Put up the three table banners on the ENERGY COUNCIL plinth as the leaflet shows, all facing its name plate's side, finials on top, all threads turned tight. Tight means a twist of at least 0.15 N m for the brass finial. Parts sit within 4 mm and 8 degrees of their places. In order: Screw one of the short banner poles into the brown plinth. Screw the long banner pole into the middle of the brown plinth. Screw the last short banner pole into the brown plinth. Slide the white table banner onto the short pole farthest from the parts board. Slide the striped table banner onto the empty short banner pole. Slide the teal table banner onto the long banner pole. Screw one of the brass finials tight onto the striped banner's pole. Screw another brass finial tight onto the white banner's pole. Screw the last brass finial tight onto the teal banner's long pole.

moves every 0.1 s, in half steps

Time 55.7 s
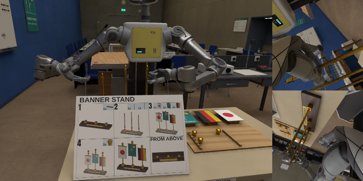C518 R426556509594467491534593516104t509490633i525612635m507613635r489613631e381566595 L516571507406524477525503403000t518457622i519439623m507452568r489454561e631557550

L503498503t501477487
Lt500477487
Lt500476487
Lt500476487
L501498502498498501500t500476487
L501498502498496501500t500477487
L501500504498496501500t500477487
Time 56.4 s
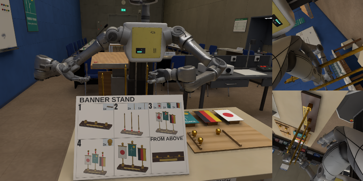C518 R426556509594467491534593516104t509490633i525612635m507613635r489613631e381566595 L517571506406523475526502403000t518457622i519439623m507452568r489454561e632557551

Lt500476487
L501502502500498500500t500476487
L501504502t500476487
L501506502t500477487
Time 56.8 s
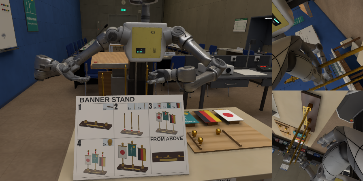C518 R426556509594467491534593516104t509490633i525612635m507613635r489613631e381566595 L516571506406523474528502404000t518457622i519439623m507452568r489454561e632558551

L503506503t500477487
L503506503t500476487
L501502502t500476487
Lt500476487
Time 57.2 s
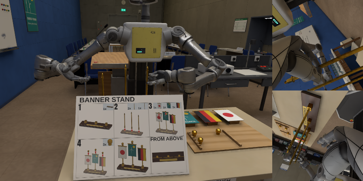C518 R426556509594467491534593516104t509490633i525612635m507613635r489613631e381566595 L516573506406523474528502404000t518457622i519439623m507452568r489454561e632558552

Lt500476487
Lt500476487
L501500502t500476487
L501506502t500476487
L503512503t500476487
L503516503t500476487
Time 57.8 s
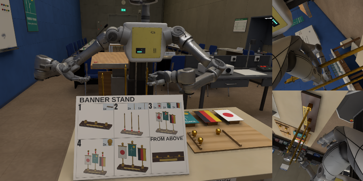C518 R426556509594467491534593516104t509490633i525612635m507613635r489613631e381566595 L516574506406523474528502404000t518457622i519439623m507452568r489454561e632559552

L501518502t500476487
L501516502t500476487
L501514502t500476487
L501512502t500476487
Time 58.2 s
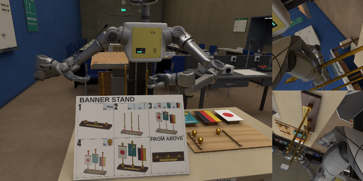C518 R426556509594467491534593516104t509490633i525612635m507613635r489613631e381566595 L516578507406523474527502404000t518457622i519439623m507452568r489454561e631561553

L501508502t500476487
L501504502t500476487
L501502502t500476487
Lt500476487
Lt500476487
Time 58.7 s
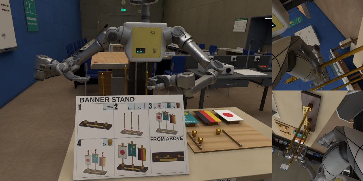C518 R426556509594467491534593516104t509490633i525612635m507613635r489613631e381566595 L516580507406523474528502404000t518457622i519439623m507452568r489454561e630562553

Lt500476487
Lt500476487
Lt499488494i502511494
Lt500501500i500501500
Li500499500
hold
Lt500500499i500499500
Lt500501500i500499500
Lt499505500i499495500m500500501
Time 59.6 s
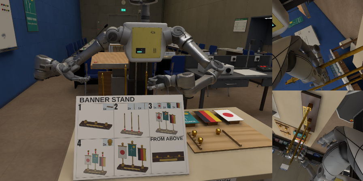C518 R426556509594467491534593516104t509490633i525612635m507613635r489613631e381566595 L516580506406523474528502404000t518459622i519437623m507452568r489454561e630562553

Lt499509500i499492500m500501506r500502505
Lt499508500r500501506
Li499497501m500500507r500501506
Li500500501m500500506r500501506
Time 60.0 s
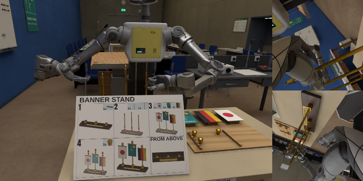C518 R426556509594467491534593516104t509490633i525612635m507613635r489613631e381566595 L516580507406523474528502404010t517467622i518430623m507453575r489455566e630562553

Lm500500505
L507496504r500501503
L515494506m500500502
L527490509
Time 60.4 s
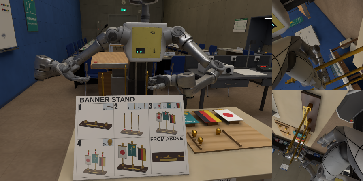C518 R426556509594467491534593516104t509490633i525612635m507613635r489613631e381566595 L518579507406523474528502404010t517468622i518430624m507453580r489457571e631561554

L534486511
L540482513
L544482514
L538484512
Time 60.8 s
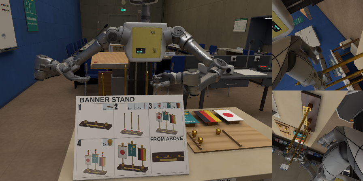C518 R426556509594467491534593516104t509490633i525612635m507613635r489613631e381566595 L525576509407523473528502404010t517468622i518430624m507453580r489457571e638559558

L528488510
L517492507
L507496504
hold
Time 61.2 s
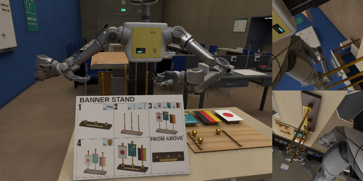C518 R426556509594467491534593516104t509490633i525612635m507613635r489613631e381566595 L529575510406523473528502404010t517468622i518430624m507453580r489457571e640558560

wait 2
Lt500501501i500498501
Lt498508507i498489508
Lt495522513i497474512
Lt493535510i498468509
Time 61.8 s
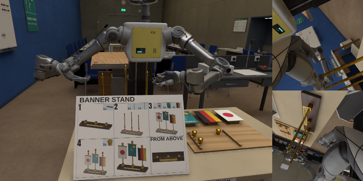C518 R426556509594467491534593516104t509490633i525612635m507613635r489613631e381566595 L529575510406523474528502404026t514477630i516417633m507453580r489457571e640558560

Lt495531503i501475502
Lt497519499i501484498
hold
Lt499504499
